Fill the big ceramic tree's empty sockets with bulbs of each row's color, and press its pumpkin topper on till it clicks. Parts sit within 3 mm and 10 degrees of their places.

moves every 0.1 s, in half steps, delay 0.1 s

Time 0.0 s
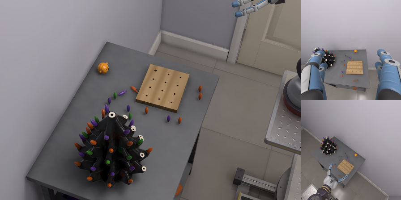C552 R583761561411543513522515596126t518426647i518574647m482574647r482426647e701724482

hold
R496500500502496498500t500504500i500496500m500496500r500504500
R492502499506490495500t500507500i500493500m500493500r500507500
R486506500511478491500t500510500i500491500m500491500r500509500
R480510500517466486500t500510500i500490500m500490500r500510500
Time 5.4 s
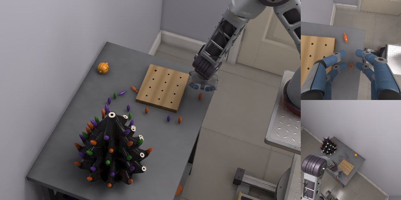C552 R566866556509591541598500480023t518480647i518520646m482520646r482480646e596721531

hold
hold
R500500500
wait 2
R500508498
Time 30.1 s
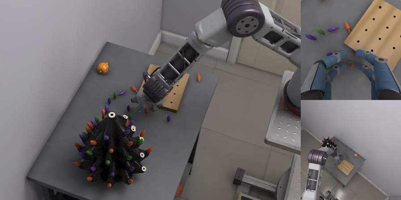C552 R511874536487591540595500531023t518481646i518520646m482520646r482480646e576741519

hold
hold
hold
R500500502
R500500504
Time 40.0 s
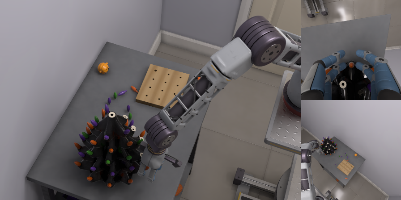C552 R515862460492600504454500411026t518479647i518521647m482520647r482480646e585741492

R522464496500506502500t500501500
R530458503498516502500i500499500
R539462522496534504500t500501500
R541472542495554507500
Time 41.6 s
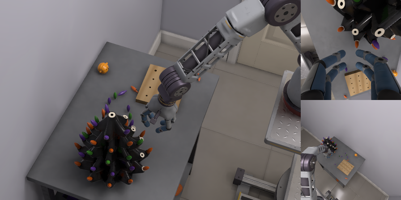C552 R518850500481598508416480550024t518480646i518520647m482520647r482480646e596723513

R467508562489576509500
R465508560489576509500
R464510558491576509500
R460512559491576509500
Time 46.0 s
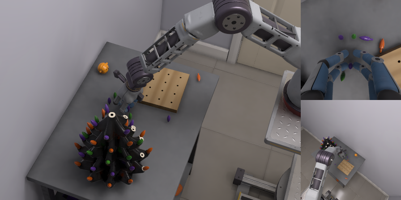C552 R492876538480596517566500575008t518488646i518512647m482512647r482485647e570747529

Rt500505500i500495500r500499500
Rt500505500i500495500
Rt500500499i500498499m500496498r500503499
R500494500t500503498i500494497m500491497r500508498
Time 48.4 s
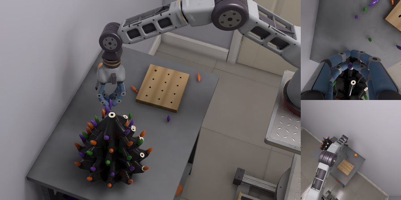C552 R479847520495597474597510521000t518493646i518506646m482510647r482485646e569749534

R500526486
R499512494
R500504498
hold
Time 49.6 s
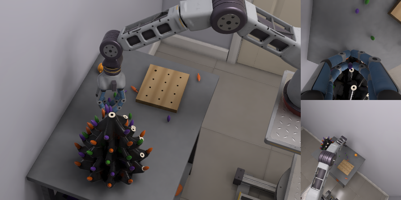C552 R480851517495596474597510521000t518493646i518506646m482510647r482485646e568751532

R505494489
R505494489
R505496489
R503498490
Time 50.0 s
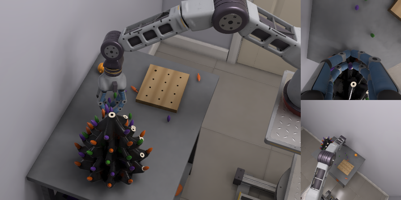C552 R480850515495596474597510521000t518493646i518506646m482510647r482485646e569749531

R505498489
R503498490
R503496492
R503496492
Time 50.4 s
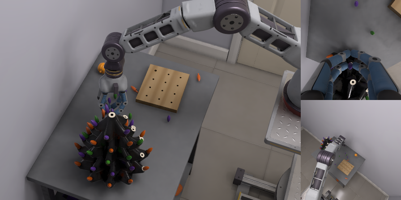C552 R481850513495596474597510521000t518493646i518506646m482510647r482485646e569749530

R503496492
R501498492
R501500494
R502502496
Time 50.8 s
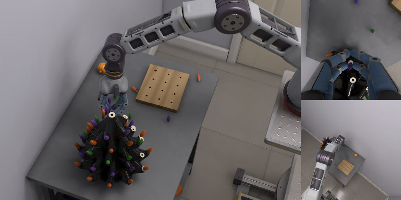C552 R482849511495596474597510521000t518493646i518506646m482510647r482485646e570748529

R502504496
R500506498
R500506498
R500504498
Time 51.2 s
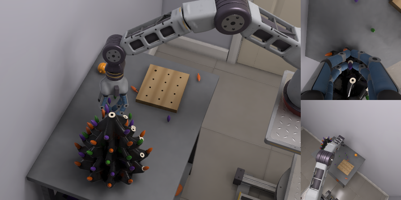C552 R482850510495596474597510521000t518493646i518506646m482510647r482485646e570748529

R500504496
R500506496
R502508496
R502508496
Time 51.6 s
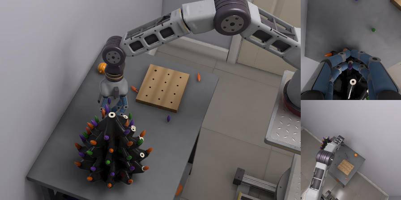C552 R482851510495596474597510521000t518493646i518506646m482510647r482485646e569749529

R502508496
R500506496
R500504496
R500504498
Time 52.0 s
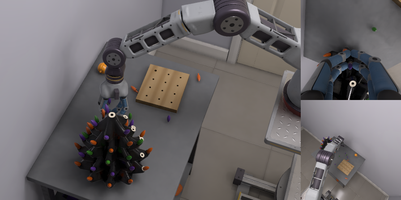C552 R482852509495596474597510521000t518493646i518506646m482510647r482485646e569749528

R500506498
R500506498
R500504498
R500500500m500494498
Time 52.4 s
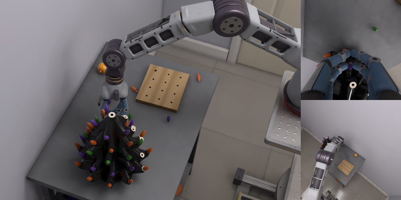C552 R482853509495596474597510521000t518493646i518506646m482510647r482485646e569750528

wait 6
Rt500498500i500502500m500498499r500502499
Rt500491500i500509500m500505499r500498500
Rt500488501i500513501m500509500r500495501
Rt500490501m500509500
hold
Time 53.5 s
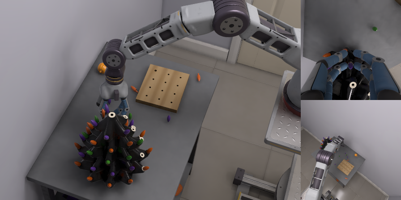C552 R482853509495596474597510521017t518483647i518516646m482516646r482482647e569749528

Rm500502500
Rr500499500
R500496502
R501488506
R500478514500498500500
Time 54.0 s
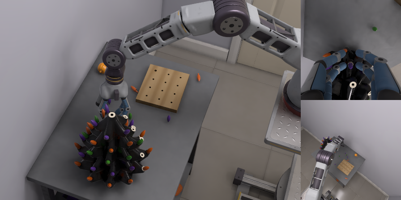C552 R482853509495596474597510521024t518480647i518520647m482520646r482480647e569749528

R499466524500494502500
R498460532503488506500
R496474535506472513500
R494498535508456519500
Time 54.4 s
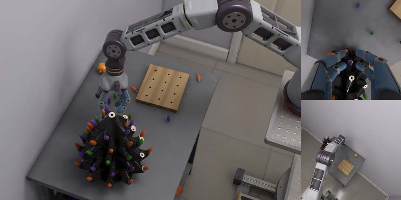C552 R481846514494597475596513526024t518480647i518520647m482520646r482480647e571747530

R492516539513442527500
R491518541516434530500
R491518545518430532500
R489518546518430532500
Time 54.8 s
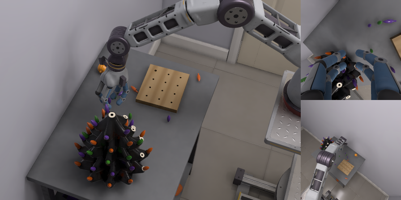C552 R480849522485597479573524564024t518480647i518520647m482520646r482480647e572744533

R491518545520430532500
R491520543521430530500
R491520545523430530500
R489520544525430529500
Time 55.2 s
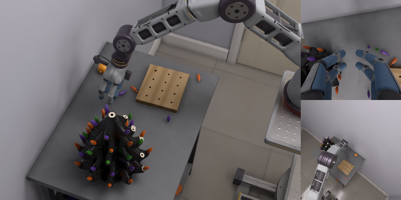C552 R477852531474595483529524593024t518480647i518520647m482520646r482480647e574743536

R489516542527432529500
R488516540527436527500
R492522533523448522500
R495534525518462516500
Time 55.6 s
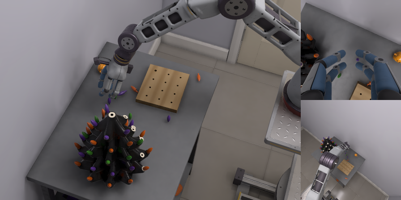C552 R475856540463592486481507598024t518480647i518520647m482520646r482480647e574743540

R497544512509480509500
R498548504504492504500
R500538500
R500522500
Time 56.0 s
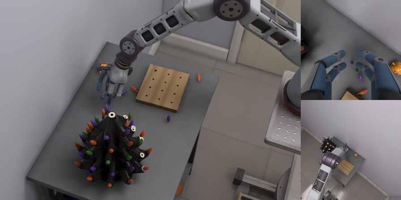C552 R474864542460591487468500595024t518480647i518520647m482520646r482480647e572746542

hold
hold
hold
R500506500
R498516502
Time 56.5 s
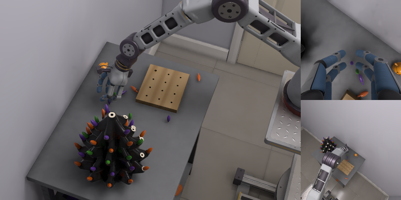C552 R474866542460591487468500595024t518480647i518520647m482520646r482480647e571748542

R498528502
R498532502
R498532500
R498526500
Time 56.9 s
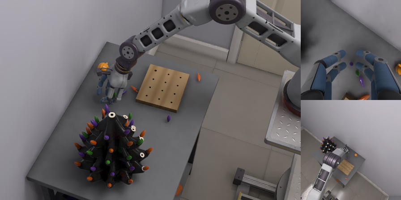C552 R474871542460591487468500595024t518480647i518520647m482520646r482480647e569751542

R500518500
R502510500
R500504500
hold
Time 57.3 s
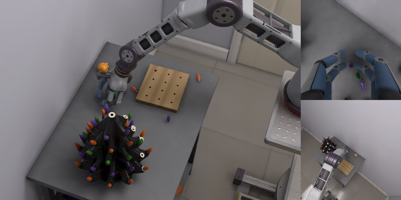C552 R474875542460591487468500595024t518480647i518520647m482520646r482480647e567753542

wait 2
Rt500503500i500498500m500499500r500503500
Rt500506500i500495500m500495500r500506500
Rt500506500i500495500
Rt500506500i500495500m500495500r500506500
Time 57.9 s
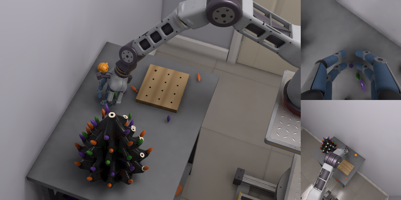C552 R474875542460591487468500595019t518483647i518518647m482518646r482482647e567753542

Rt500506500i500494500m500495500r500506500
Rt500506500i500495500m500495500r500506500
Rt500506500i500494500m500499500r500502499
Rt500505500i500494500m500500499r500501499
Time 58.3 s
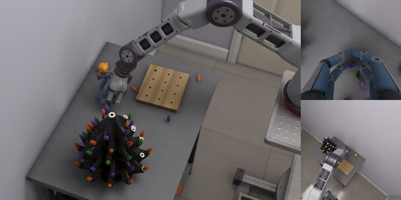C552 R474875542460591487468500595004t518491647i518511647m482514647r482488648e567753542

R500498500i500494500
R500488500t500503498i500496498m500494498r500507498
R500474500t500504497i500495497m500492498r500508497
R502456498500498500500i500496497
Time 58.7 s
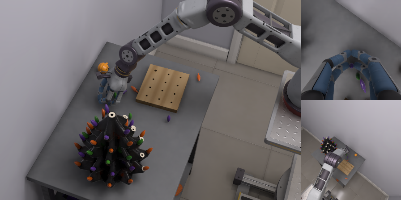C552 R474874542460591487468500595000t518494647i518507647m482514647r482488647e567753542

R507444493502492500500
R524440479508476497500t500503499
R542450463514460496500
R562458447520442496500
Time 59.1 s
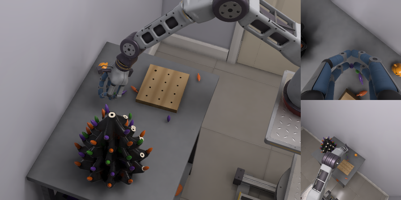C552 R475864541461591486462498592000t518495646i518508646m482514647r482489647e572746541

R575462437524430495500
R583462432524424495500
R585460434524422495500
R583460432522422496500
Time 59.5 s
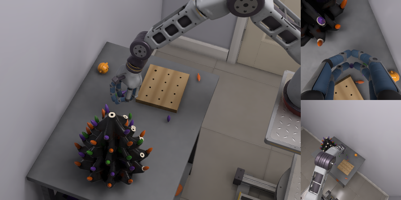C552 R490856529470594485425487565000t518495646i518508646m482514647r482489647e580735535

R580462428522422496500t500502499
R572466425520424498500
R565470420520424498500i500497499
R559476417518422498500
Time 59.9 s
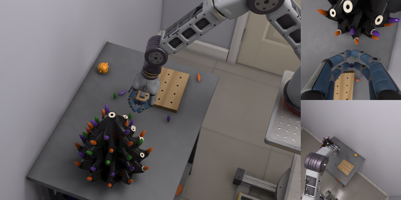C552 R506848515480597486403482515000t518495646i518508646m482514647r482489647e590726527

R556480411518422498500
R552482410518422498500i500496498
R548484404518422498500
R539486403518422498500
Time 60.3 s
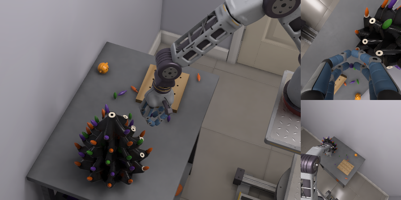C552 R518844497487599490410484460000t518495646i518508646m482514647r482489647e597721518

R533488400518424498500
R523492399518426498500
R513498404516430498500
R499508424512442499500
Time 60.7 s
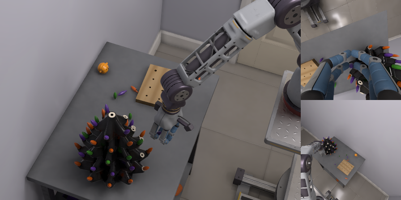C552 R525841478491600498443493418000t518495646i518508646m482514647r482489647e600722507

R492520447508456499500
R483532474504476500500
R481538492502490500500
R480532502
